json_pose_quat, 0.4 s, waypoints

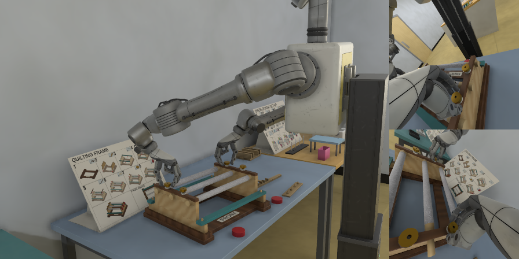R 513 -297 178, -1 -1 -100, 83 56 -1, 30, tips 15 27 134, 26 73 135, 7 73 135, -11 46 60. L 618 63 181, 0 1 -100, 88 48 0, 31, tips 15 -27 134, 26 -74 135, 7 -75 136, -11 -47 61. Base. Camera -211 1291 739, 48 -85 -22, -87 -49 -3
{"right": {"position": [0.513, -0.297, 0.178], "rotation": [0.000, 0.470, 0.882, -0.008], "gripper": 0.030, "thumb": [0.015, 0.027, 0.134], "index": [0.026, 0.073, 0.135], "middle": [0.007, 0.073, 0.135], "ring": [-0.011, 0.046, 0.060]}, "left": {"position": [0.618, 0.063, 0.181], "rotation": [0.002, -0.511, -0.859, -0.004], "gripper": 0.031, "thumb": [0.015, -0.027, 0.134], "index": [0.026, -0.074, 0.135], "middle": [0.007, -0.075, 0.136], "ring": [-0.011, -0.047, 0.061]}, "base": [0.000, 0.000, 0.000]}

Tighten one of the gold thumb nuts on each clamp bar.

{"right": {"position": [0.514, -0.300, 0.181], "rotation": [-0.003, 0.130, 0.991, -0.005], "gripper": 0.031, "index": [0.025, 0.074, 0.135], "middle": [0.007, 0.074, 0.135], "ring": [-0.011, 0.044, 0.070]}, "left": {"position": [0.618, 0.065, 0.182], "rotation": [0.000, -0.129, -0.992, 0.001], "thumb": [0.015, -0.028, 0.134], "index": [0.025, -0.074, 0.135], "middle": [0.007, -0.075, 0.135], "ring": [-0.011, -0.044, 0.070]}}
